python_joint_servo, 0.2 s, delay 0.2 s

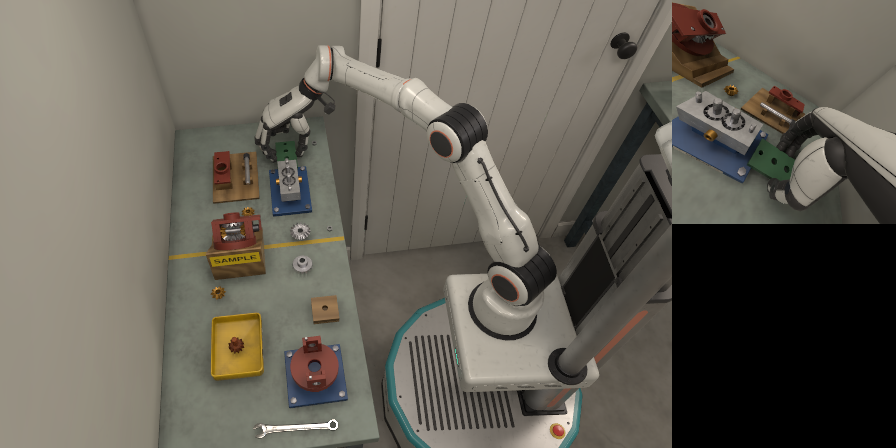R joints 51 39 65 17 75 -88, 606 -453 22, -1 11 -99, 100 9 0, 50, tips 21 30 176, 34 102 178, 9 102 177, -14 57 88, -30 56 79. Torso joints 349. Base. Camera 503 617 1147, -2 -59 -81, -100 4 0
arm.servo_j([0.889, 0.676, 1.136, 0.297, 1.304, -1.540])
arm.gripper.move(0.050)
arm.move_thumb(0.021, 0.030, 0.176)
arm.move_index(0.034, 0.102, 0.178)
arm.move_middle(0.009, 0.102, 0.177)
arm.move_ring(-0.014, 0.057, 0.088)
arm.move_little(-0.030, 0.056, 0.079)
torso.move(0.349)
base.move(0.000, 0.000, 0.000)

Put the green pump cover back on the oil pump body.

arm.servo_j([0.889, 0.674, 1.122, 0.286, 1.320, -1.534])
arm.gripper.move(0.035)
arm.move_thumb(0.023, 0.055, 0.171)
arm.move_index(0.033, 0.089, 0.176)
arm.move_middle(0.008, 0.089, 0.174)
arm.move_ring(-0.014, 0.058, 0.083)
arm.move_little(-0.030, 0.058, 0.075)
